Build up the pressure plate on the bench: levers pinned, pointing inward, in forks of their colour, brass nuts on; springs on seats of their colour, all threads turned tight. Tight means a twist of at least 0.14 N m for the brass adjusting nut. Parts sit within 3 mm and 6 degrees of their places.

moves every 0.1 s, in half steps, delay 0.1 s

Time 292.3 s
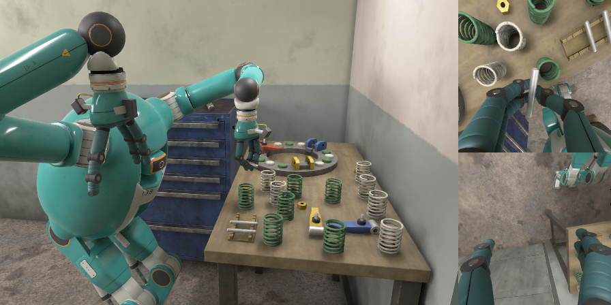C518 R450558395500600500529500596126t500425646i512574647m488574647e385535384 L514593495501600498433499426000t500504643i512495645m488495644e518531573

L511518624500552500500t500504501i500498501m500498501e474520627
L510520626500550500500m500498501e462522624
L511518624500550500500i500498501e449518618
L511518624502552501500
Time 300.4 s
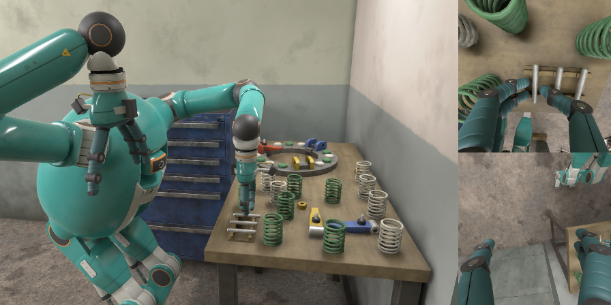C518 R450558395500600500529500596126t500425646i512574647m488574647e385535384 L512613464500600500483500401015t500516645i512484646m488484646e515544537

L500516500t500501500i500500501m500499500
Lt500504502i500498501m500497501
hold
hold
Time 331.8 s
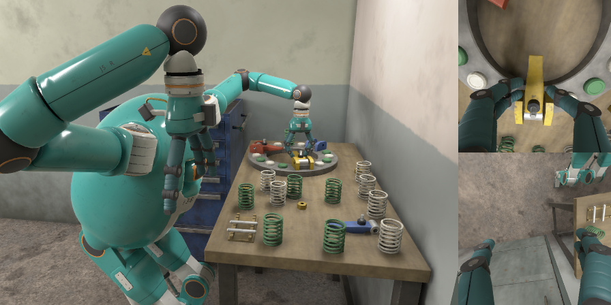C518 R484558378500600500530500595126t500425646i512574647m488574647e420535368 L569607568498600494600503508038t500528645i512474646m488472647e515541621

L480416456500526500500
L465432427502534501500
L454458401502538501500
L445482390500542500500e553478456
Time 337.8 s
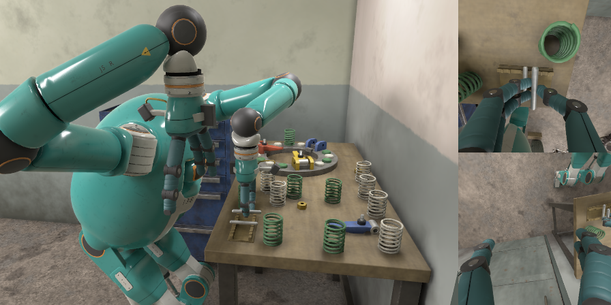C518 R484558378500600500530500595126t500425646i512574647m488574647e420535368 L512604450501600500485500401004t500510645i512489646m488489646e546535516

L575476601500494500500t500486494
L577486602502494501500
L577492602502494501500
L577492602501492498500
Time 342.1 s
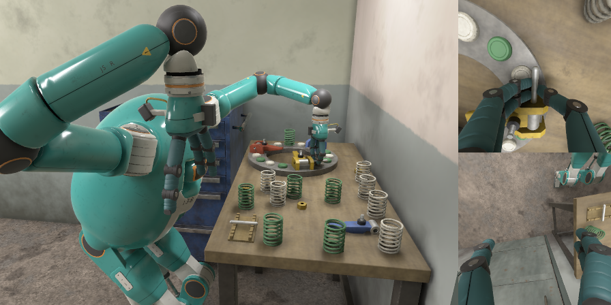C518 R484558378500600500530500595126t500425646i512574647m488574647e420535368 L584610553501600500509500400005t500511645i512489646m488489646e533543608

L498498499t500502500i500497500m500497500
Lt500503499i500497499m500497499
L502500501m500498500
Lt500502500i500498500m500498500
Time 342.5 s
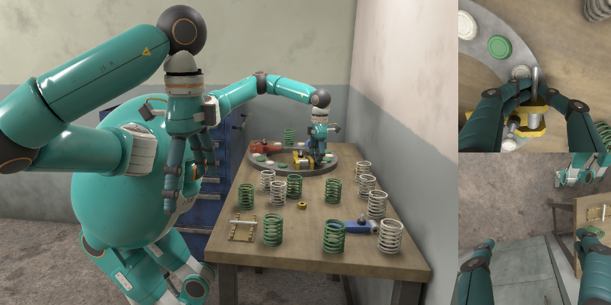C518 R484558378500600500530500595126t500425646i512574647m488574647e420535368 L584610553501600500509500400010t500514645i512487646m488487646e533543608

L504500500t500502501
L515500501
L529500502m500499500
L547502505i500499500
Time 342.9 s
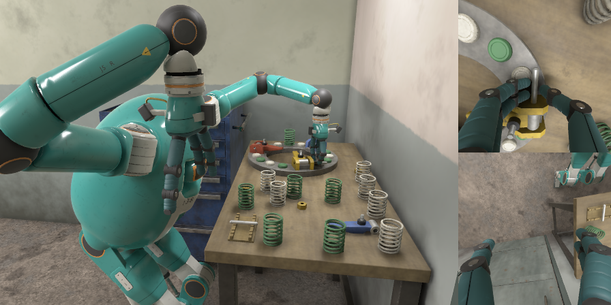C518 R484558378500600500530500595126t500425646i512574647m488574647e420535368 L585610553501600500509500400014t500516645i512485646m488485646e534543607

L559502503
L556502500502500501500
L545502493
L527504485500500500500
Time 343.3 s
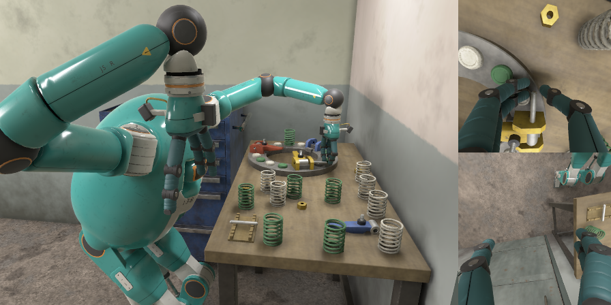C518 R484558378500600500530500595126t500425646i512574647m488574647e420535368 L597610554500600500509500400015t500517646i512484646m488484646e539545602

L510504480
L497502486
L491500495
L487500500
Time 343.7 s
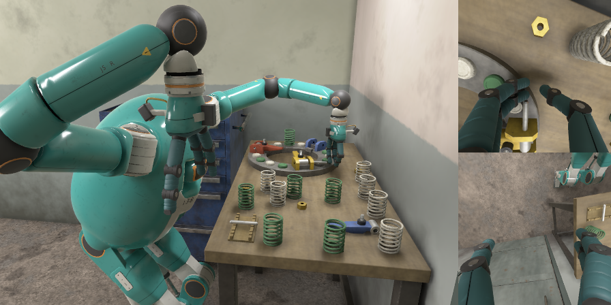C518 R484558378500600500530500595126t500425646i512574647m488574647e420535368 L600611551500600500509500400015t500517646i512484646m488484646e542546598

L485498499
L483498500
L481496499e491486507
L475496497e491486507
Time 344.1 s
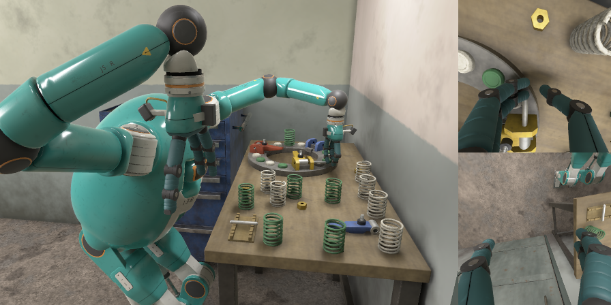C518 R484558378500600500530500595126t500425646i512574647m488574647e420535368 L597611550500600500509500400015t500517646i512484646m488484646e541546600

L471496498e489496513
L471500498e488500515
L473500498
L475498497
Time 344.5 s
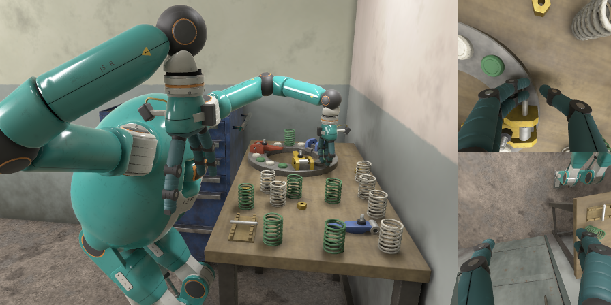C518 R484558378500600500530500595126t500425646i512574647m488574647e420535368 L591610550500600500509500400015t500517646i512484646m488484646e538544603

L477500498
L482500497
L487500500
L491500501
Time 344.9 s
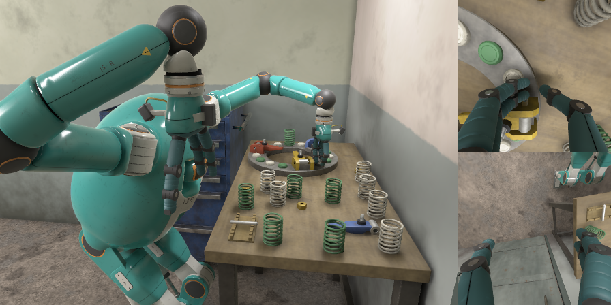C518 R484558378500600500530500595126t500425646i512574647m488574647e420535368 L586610549500600500509500400015t500517646i512484646m488484646e536543605

L494500500
hold
hold
hold
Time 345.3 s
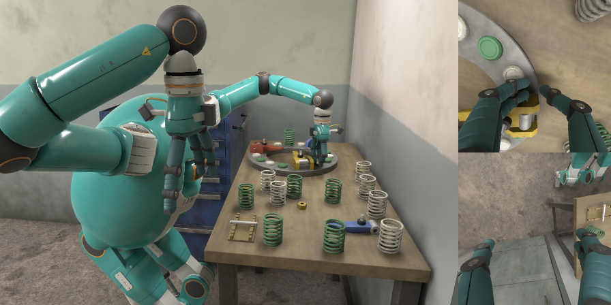C518 R484558378500600500530500595126t500425646i512574647m488574647e420535368 L585610549500600500509500400015t500517646i512484646m488484646e536543605

L504492500t500509500i500491501m500491501
L508482501t500513500i500487501m500487501
L506468500i500488500m500488500
L503456493
L498446461500502500500
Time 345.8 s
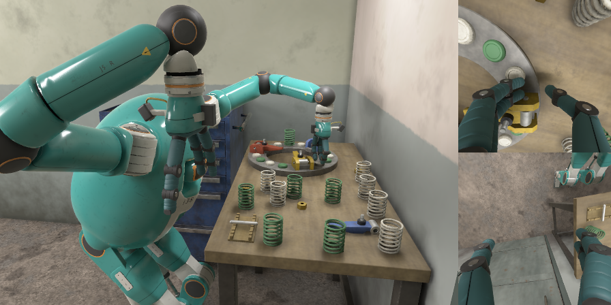C518 R484558378500600500530500595126t500425646i512574647m488574647e420535368 L586606549500600500509500400036t500527646i512474647m488474647e536543605

L496446426500504500500
L494462397500504500500e544484435
L493482382500504500500e549486420
L493496378500506500500e548490413
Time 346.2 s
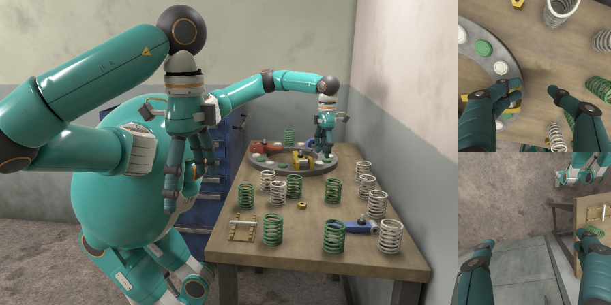C518 R484558379500600500530500595126t500425646i512574647m488574647e420535368 L585596539500600500507500400041t500530646i512471646m488471646e542540596

L493502378500506500500
L493506378500506500500
L493506378498506499500
L493506378498506499500
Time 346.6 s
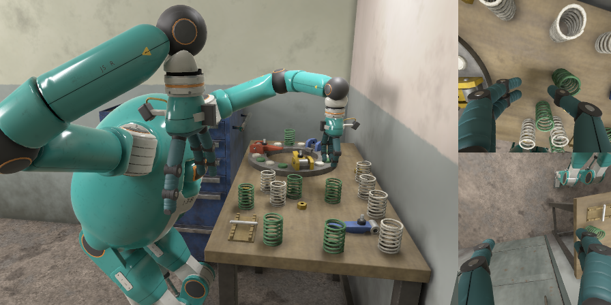C518 R484558379500600500530500595126t500425646i512574647m488574647e420535368 L583596509500600501502501400041t500530646i512471646m488471646e552539576

L491506377498508499500
L491506377500508500500
L493508378500506500500e499504382
L492514379498506499500
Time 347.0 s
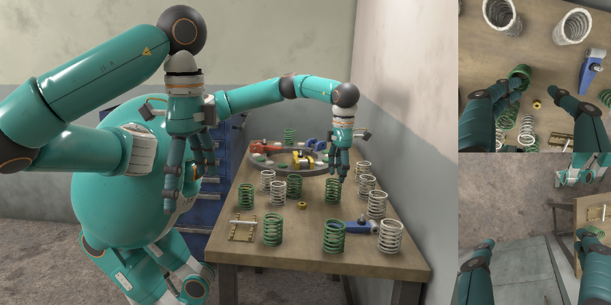C518 R484558379500600500530500595126t500425646i512574647m488574647e420535368 L582597485500600500497500400041t500530646i512471646m488471646e556541552

L492520384499506497500
L494532397
L496542415500504500500
L496544447
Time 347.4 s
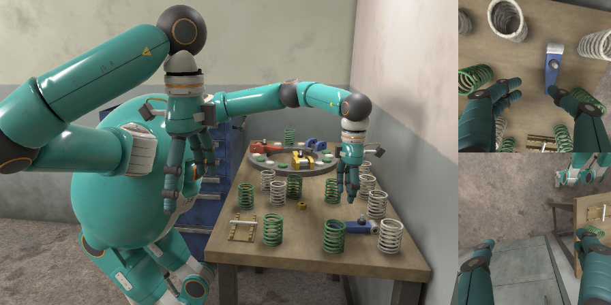C518 R484558378500600500530500595126t500425646i512574647m488574647e420535368 L580601457500600500493500400041t500530646i512471646m488471646e553544526

L498536476498502499500
L500520494
hold
hold
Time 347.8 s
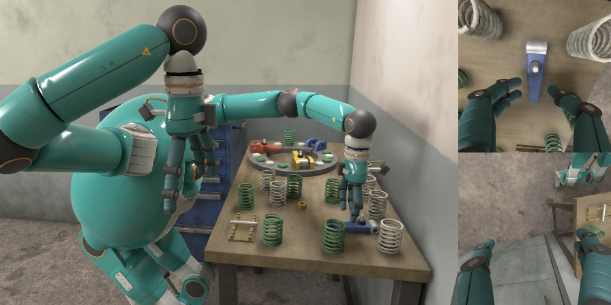C518 R484558379500600500530500595126t500425646i512574647m488574647e420535368 L580609449500600500491500400041t500530646i512471646m488471646e551549518

hold
L502514501t500497499i500501500m500501500
L504528501t500492498i500505499m500505499
L502536501t500497499i500502500m500502500
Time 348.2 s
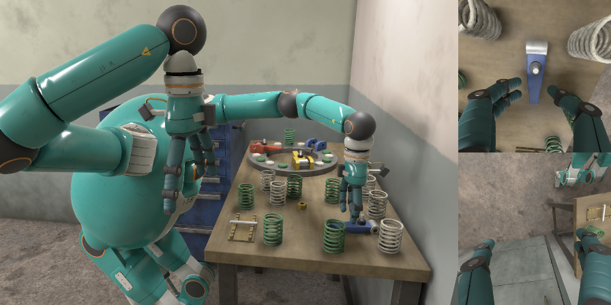C518 R484558378500600500530500595126t500425646i512574647m488574647e420535368 L580611450500600500491500400040t500528645i512471646m488472646e551550518

L502536501t500492498i500506499m500507499
L500532500t500504501i500499501m500499501
L500522500
L500512500501500498500
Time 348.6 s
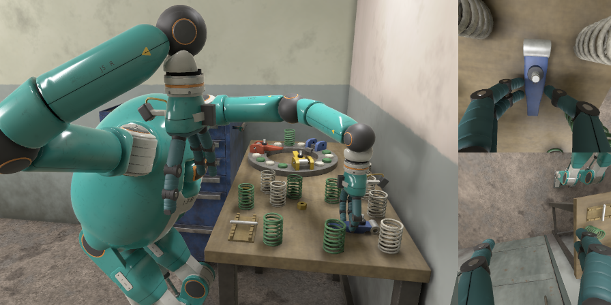C518 R484558378500600500530500595126t500425646i512574647m488574647e420535368 L580618450500600500491500400032t500525644i512475646m488475646e552554518

hold
Lm500499500
hold
Lt500496500i500505500m500505500
Li500506500
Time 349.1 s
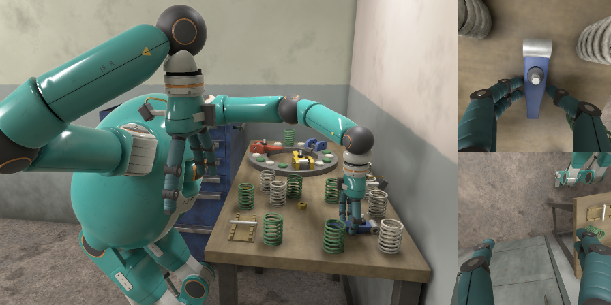C518 R484558378500600500530500595126t500425646i512574647m488574647e420535368 L580619449501600500491500400038t500528645i512473647m488473647e552555518

Lt500495500m500506500
Lt500495500i500502499m500506499
Lt500495500i500500499
Lt500494498i500507498m500505498
Lt500482493i500518495m500515495
Lt500471485i500527490m500524490
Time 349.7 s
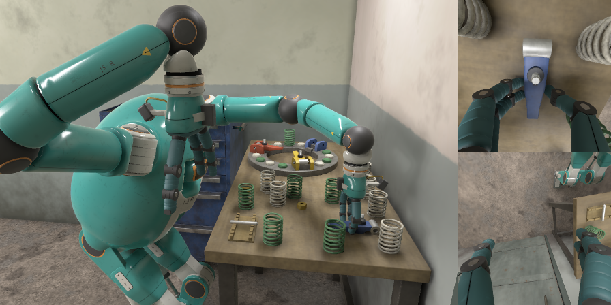C518 R484558378500600500530500595126t500425646i512574647m488574647e420535368 L580619449501600500491500400027t500523645i512477647m488479647e552555518

L500496500t500468483i500528489m500526489
L499476502500498500500t500467483m500526489
L500448504500494500500t500468483i500528488
L503412516498490499500
L501386530499488497500
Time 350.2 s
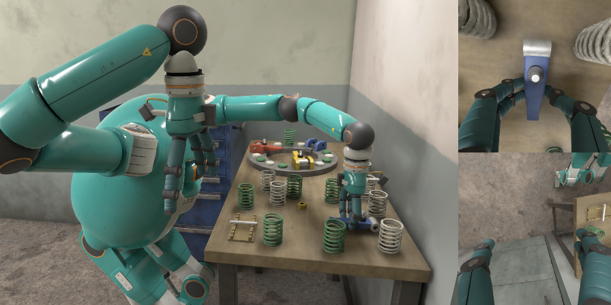C518 R485558378500600500530500595126t500425646i512574647m488574647e420535368 L580614450500600500493500400024t500521645i512479647m488481646e552552519

L502388556501488498500
L503406582501488498500
L505438607500486500500t500469484m500525489e513452607
L504464621500484500500
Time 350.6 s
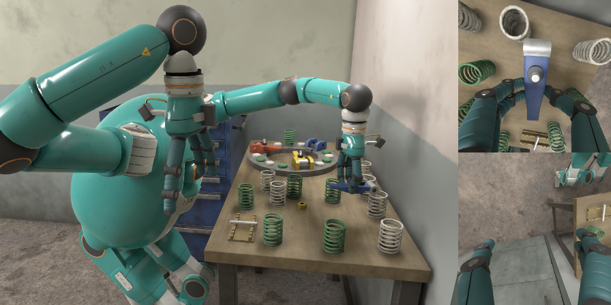C518 R484558378500600500530500595126t500425646i512574647m488574647e420535368 L581592461501600500502500400024t500521645i512479647m488481646e553540531

L503488627500484500500
L505502630501484498500
L505508630501484498500
L505506630501484498500
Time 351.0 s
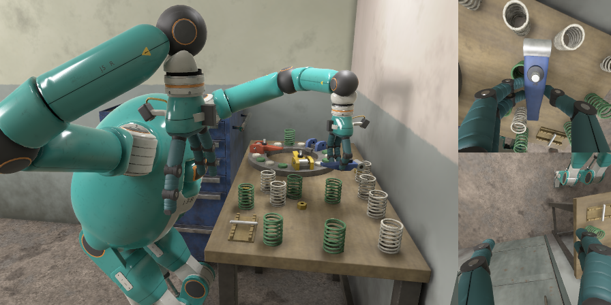C518 R484558378500600500530500595126t500425646i512574647m488574647e420535368 L581589489502600500514499401024t500521645i512479647m488481646e554535559

L503508629502482501500
L503506627502482501500e461500603
L505508628503484499500e455502598
L505506628501484498500e447504595
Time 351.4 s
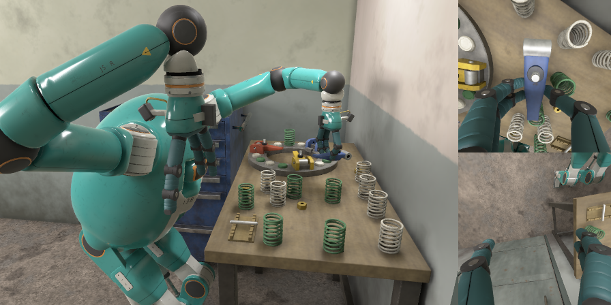C518 R485558378500600500530500595126t500425646i512574647m488574647e420535368 L582591517502600500527500404024t500521645i512479647m488481646e548537584

L503506629501484498500e443508590
L503506629501484498500e440508580
L505506630503484499500e436508572
L505506628503484499500e436506563
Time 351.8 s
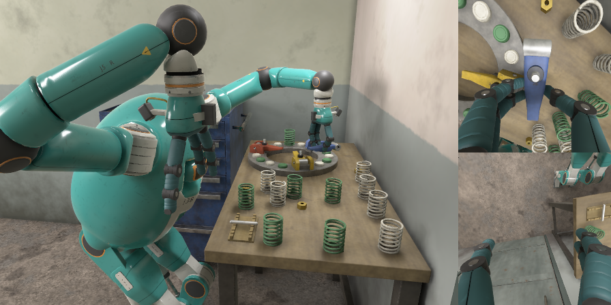C518 R485558379500600500530500595126t500425646i512574647m488574647e419535368 L583593545504600500538499408024t500521645i512479647m488481646e535538604

L503506627503484499500
L503506627501484498500
L505508630503486499500
L504508625503486499500
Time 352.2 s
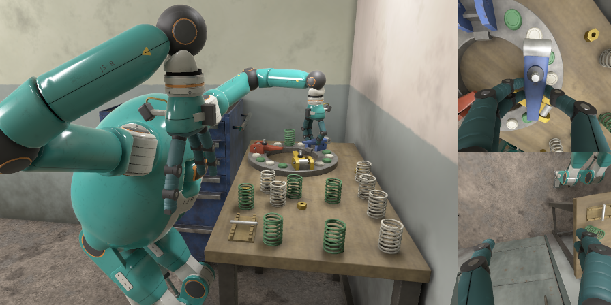C518 R484558378500600500530500595126t500425646i512574647m488574647e420535368 L584596573504600501549499413024t500521645i512479647m488481646e522540616

L503510617501488498500
L504512604501490498500
L502514575502492501500
L500514545
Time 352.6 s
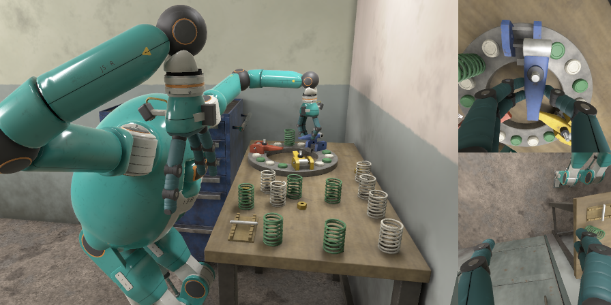C518 R484558379500600500530500595126t500425646i512574647m488574647e420535368 L585598596504600502556499417024t500521645i512479647m488481646e512541622

L501508520501498498500
hold
L499496497503500499500
L499496497
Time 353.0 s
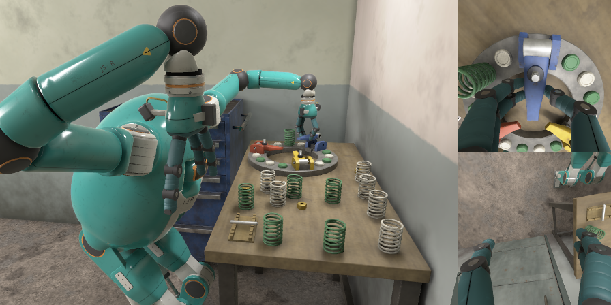C518 R484558379500600500530500595126t500425646i512574647m488574647e420535368 L585601605504600502559499419024t500521645i512479647m488481646e510541623

hold
L500498500
L505506498
L508516496
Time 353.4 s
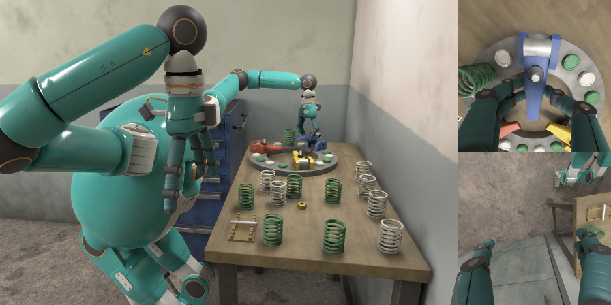C518 R484558379500600500530500595126t500425646i512574647m488574647e420535368 L585601605504600503559500419024t500521645i512479647m488481646e511541623

L505528498503502499500
L501534498
L498530499
L500520500
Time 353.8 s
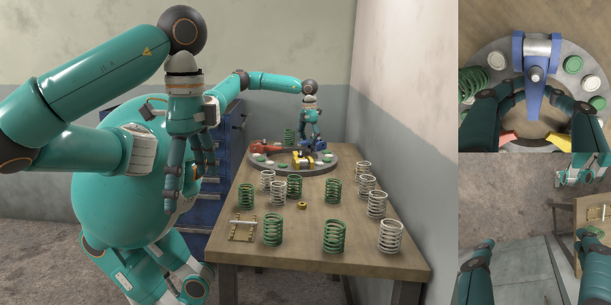C518 R485558379500600500530500595126t500425646i512574647m488574647e420535368 L586607605504600504558501419024t500521645i512479647m488481646e512542622

L500508500
hold
hold
hold
hold
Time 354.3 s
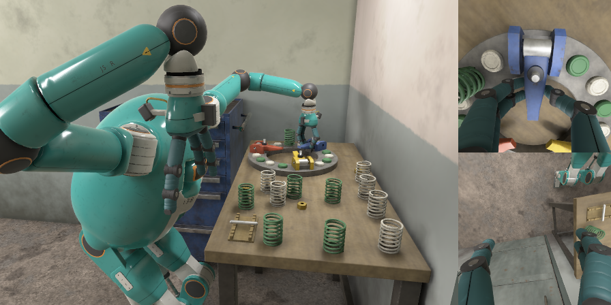C518 R484558379500600500530500595126t500425646i512574647m488574647e420535368 L586610605505600504558501419024t500521645i512479647m488481646e512542622

L500498500t500475488i500523491m500520492
L500500500t500490497i500509498m500508498
Lt500501500i500499500m500499500
Lt500502500i500498500m500498500
L500496500t500502500i500497500m500497500
